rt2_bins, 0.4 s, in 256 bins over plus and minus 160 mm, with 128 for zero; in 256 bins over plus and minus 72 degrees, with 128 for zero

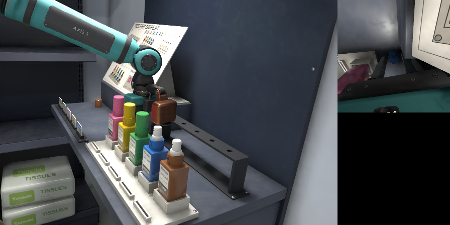R 711 101 837, 0 0 -100, 86 50 -1, 43. Camera 650 -708 1165, 17 94 -31, 98 -15 9

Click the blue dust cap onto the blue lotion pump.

0 128 128 127 128 128 128 248
